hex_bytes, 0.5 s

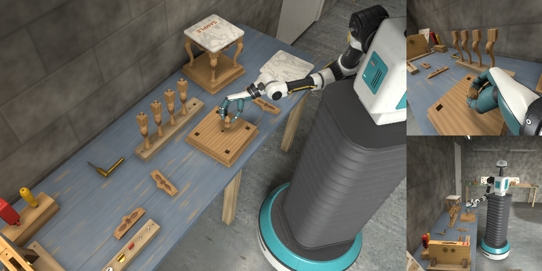R 105 1158 998, -32 70 -64, -94 -13 33, 24, tips 15 27 124, 21 66 126, 4 67 125, -12 61 122, -28 64 110. Base. Camera 1268, 0 79 62, 100 0 0

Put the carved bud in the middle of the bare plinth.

8768A98B37EF9B99F6E73800800800800800800800800800800800800800800800800800800
